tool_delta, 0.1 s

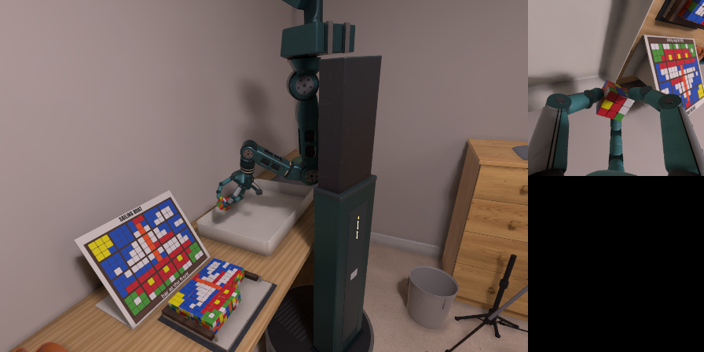R -196 503 986, -66 71 -24, -50 -66 -56, 44, tips 0 -30 152, 26 15 152, -28 16 152. Base. Camera 1443, -3 38 93, 100 7 0

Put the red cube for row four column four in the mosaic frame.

R523520513503513464486t500510497i484492494m516490494 B500500500
